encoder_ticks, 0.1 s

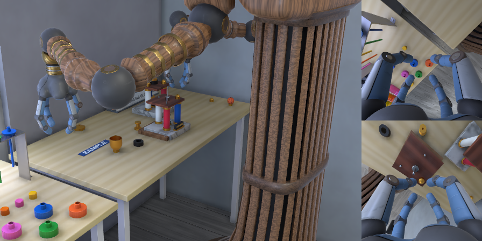R joints 51 67 -90 126 70 -103 163, 538 -162 233, 1 0 -100, -2 -100 0, 44, tips 0 -32 178, 31 0 178, 1 32 178, -32 1 179. L joints 100 78 -91 123 79 -96 112, 446 560 268, 0 0 -100, 0 -100 0, 69, tips 0 45 179, 44 0 179, 0 -44 179, -44 0 179. Torso joints 384. Base. Camera -778 1442 874, 58 -72 -37, -77 -63 2
2633,2808,1023,3478,2845,877,3900,44,0,-32,178,31,0,178,1,32,178,-32,1,179,3184,2930,1018,3446,2946,953,3326,69,0,45,179,44,0,179,0,-44,179,-44,0,179,384,0,0,2048

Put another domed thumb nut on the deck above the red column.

2610,2843,1047,3479,2881,900,3879,44,0,-32,178,33,0,179,1,32,178,-32,1,179,3183,2931,1019,3446,2947,953,3326,70,0,45,179,45,0,179,0,-45,179,-44,0,179,383,0,0,2048
